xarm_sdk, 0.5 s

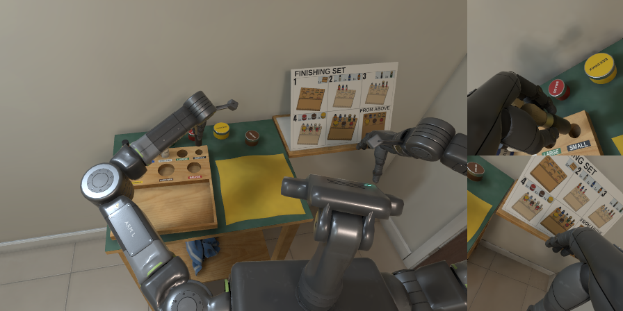R 423 -257 223, 0 0 -100, 100 0 0, 96, tips 15 -12 123, 21 106 124, 4 106 125, -13 107 122, -28 104 102. L 640 223 125, 0 0 -100, -96 -28 0, 16, tips 15 -28 125, 25 -59 126, 6 -60 125, -10 -42 56, -22 -42 51. Base. Camera -89 177 842, 66 -7 -75, -6 -100 5
right.set_servo_cartesian([422.6, -256.8, 223.2, -179.8, -0.1, 90.0])
right.set_gripper_position(850)
right.move_thumb(15.0, -12.0, 123.1)
right.move_index(21.1, 105.6, 124.2)
right.move_middle(4.0, 106.3, 125.3)
right.move_ring(-12.5, 106.7, 121.6)
right.move_little(-28.1, 104.4, 102.2)
left.set_servo_cartesian([640.2, 222.9, 125.1, -179.8, 0.2, -74.0])
left.set_gripper_position(143)
left.move_thumb(14.5, -28.3, 124.9)
left.move_index(24.9, -58.8, 126.1)
left.move_middle(6.3, -60.2, 125.3)
left.move_ring(-10.4, -42.4, 55.7)
left.move_little(-22.1, -41.8, 51.0)
base.move(0.0, 0.0, 0.0)

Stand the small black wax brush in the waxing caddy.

right.set_servo_cartesian([422.6, -256.9, 223.3, -179.9, 0.0, 90.0])
left.set_servo_cartesian([640.5, 223.1, 91.1, -179.8, 0.1, -73.9])
left.set_gripper_position(13)
left.move_thumb(18.1, -51.4, 117.8)
left.move_index(21.6, -46.5, 121.3)
left.move_middle(5.4, -51.5, 121.7)
left.move_ring(-10.5, -42.5, 55.4)
left.move_little(-21.6, -41.7, 51.1)
base.move(-0.3, 0.2, 0.0)
